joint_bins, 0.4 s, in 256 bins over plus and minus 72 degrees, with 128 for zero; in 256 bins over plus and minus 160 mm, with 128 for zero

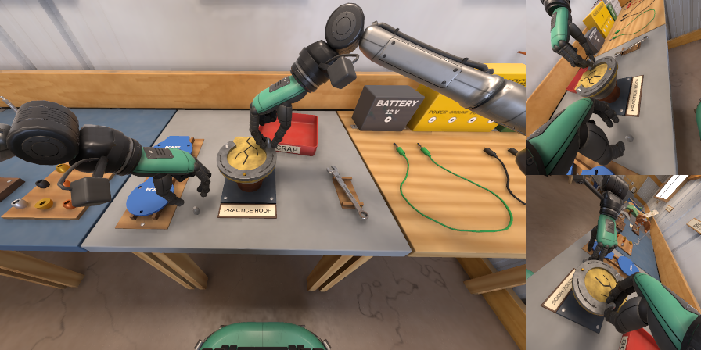R joints 102 38 -76 95 109 -70 -28, 508 -14 132, -1 2 -100, 8 100 2, 4, tips 17 36 124, 23 58 124, 6 52 124, -11 43 56, -22 42 51. L joints 119 80 -103 136 91 -53 4, 411 156 61, 0 0 -100, -61 79 0, 34, tips 15 -22 124, 24 -71 125, 7 -71 125, -10 -40 66, -22 -39 60. Torso joints 170. Base. Head 0 34. Camera 183 -1 371, 68 0 -73, 0 -100 0

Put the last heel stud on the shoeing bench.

126 119 131 114 138 113 98 0 127 127 128 128 127 127 128 129 129 128 128 128 128 128 128 128 128 128 128 128 128 128 90 128 128 128 128 128 128 128 128 128 128 128 128 128 128 128 128 128 128 128 128 128
